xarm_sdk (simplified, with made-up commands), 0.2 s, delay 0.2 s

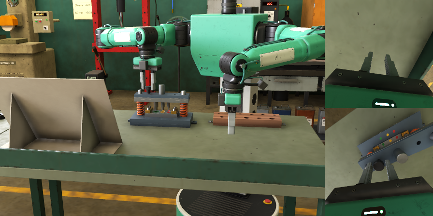R 541 -139 154, 0 0 -100, -11 99 0, 34. L 707 302 94, 0 0 -100, 92 39 0, 32. Base. Camera 1749 728 474, -80 -53 -27, -55 84 -2
right.set_servo_cartesian([541.2, -139.4, 153.8, 179.9, 0.1, -173.6])
right.set_gripper_position(265)
left.set_servo_cartesian([706.6, 301.8, 94.5, 179.8, 0.2, 113.2])
left.set_gripper_position(246)
base.move(0.0, 0.0, 0.0)

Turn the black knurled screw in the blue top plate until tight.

right.set_servo_cartesian([541.0, -139.4, 154.2, 179.8, 0.0, -156.9])
left.set_servo_cartesian([706.7, 301.6, 94.9, 179.8, 0.3, 113.2])
